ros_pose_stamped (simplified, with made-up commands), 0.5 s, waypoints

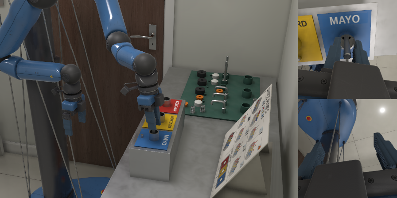R 162 -215 92, 0 0 -100, 0 -100 0, 94. L 501 -245 191, 17 -2 -98, -12 -99 0, 25. Base. Camera 892 -1373 925, -30 83 -47, 94 35 1
right_pose: {position: {x: 0.1621, y: -0.2148, z: 0.0919}, orientation: {x: 1.000, y: -0.002, z: 0.000, w: 0.001}}
right_gripper: {position: 0.0940}
left_pose: {position: {x: 0.5014, y: -0.2449, z: 0.1913}, orientation: {x: 0.994, y: -0.060, z: 0.088, w: 0.006}}
left_gripper: {position: 0.0249}
base: {forward: 0.0000, left: 0.0000, turn_left: 0.000}

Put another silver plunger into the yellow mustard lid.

right_pose: {position: {x: 0.1622, y: -0.2147, z: 0.0919}, orientation: {x: 1.000, y: -0.003, z: 0.000, w: 0.001}}
left_pose: {position: {x: 0.5024, y: -0.2415, z: 0.2443}, orientation: {x: 0.994, y: -0.060, z: 0.087, w: 0.006}}
left_gripper: {position: 0.0339}
